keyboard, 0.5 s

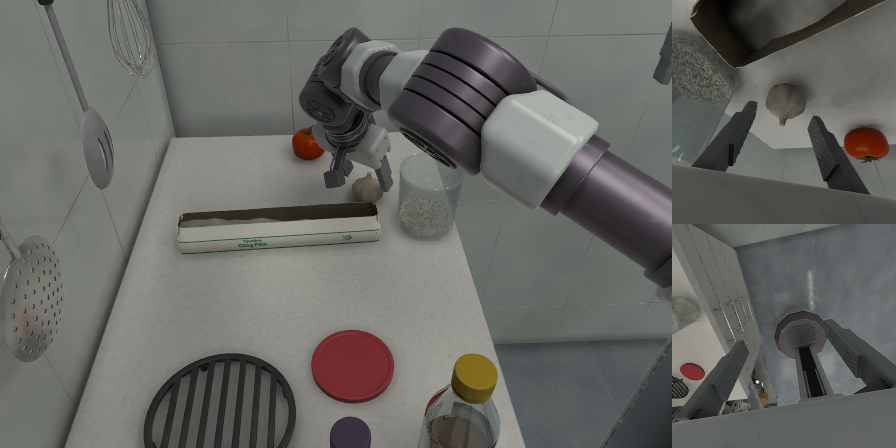R 480 318 674, 0 100 0, 99 0 13, 104. L 51 549 755, 26 90 36, -82 0 57, 68. Camera 594, 0 65 76, 100 0 0

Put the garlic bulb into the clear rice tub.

L> d1 f20 w1
